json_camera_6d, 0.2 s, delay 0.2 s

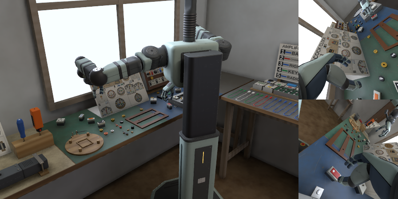R 132 -4 1823, 2 92 39, -88 20 -43, 35, tips 12 15 105, 20 63 105, 5 63 105, -8 34 55. L -317 -31 1633, 4 91 41, -38 39 -84, 58, tips 12 -4 105, 20 -74 105, 5 -74 105, -8 -34 55. Base. Camera 800, -2 -92 -40
{"right": {"position": [0.132, -0.004, 1.823], "rotation": [0.477, 0.339, -0.811, -0.879, 0.203, -0.432], "gripper": 0.035, "thumb": [0.012, 0.015, 0.105], "index": [0.020, 0.063, 0.105], "middle": [0.005, 0.063, 0.105], "ring": [-0.008, 0.034, 0.055]}, "left": {"position": [-0.317, -0.031, 1.633], "rotation": [0.925, 0.122, -0.360, -0.378, 0.391, -0.839], "gripper": 0.058, "thumb": [0.012, -0.004, 0.105], "index": [0.020, -0.074, 0.105], "middle": [0.005, -0.074, 0.105], "ring": [-0.008, -0.034, 0.055]}, "base": [0.000, 0.000, 0.000]}

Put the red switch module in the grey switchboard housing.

{"right": {"position": [0.133, -0.003, 1.823], "rotation": [0.473, 0.339, -0.813, -0.881, 0.201, -0.429], "gripper": 0.035, "thumb": [0.012, 0.016, 0.105], "index": [0.020, 0.063, 0.105], "middle": [0.005, 0.062, 0.105], "ring": [-0.008, 0.034, 0.056]}, "left": {"position": [-0.405, 0.012, 1.642], "rotation": [0.977, 0.061, -0.206, -0.214, 0.392, -0.895], "gripper": 0.058, "thumb": [0.012, -0.004, 0.104], "index": [0.020, -0.075, 0.105], "middle": [0.005, -0.074, 0.105], "ring": [-0.008, -0.034, 0.055]}, "base": [0.000, 0.000, 0.000]}
